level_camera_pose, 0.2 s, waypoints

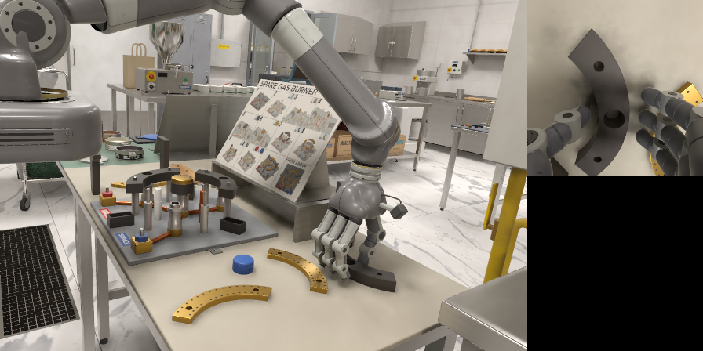R 207 376 764, -4 100 -2, -84 -5 -54, 60, tips 0 -43 176, 30 40 178, 0 40 178, -30 40 178. Base. Camera 405, 2 27 96, 100 -8 0
R552594441496600498416495446060t500500500i500500500m500500500r500500500 B500500500

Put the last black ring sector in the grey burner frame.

R552594441496600498416496445060m500499500
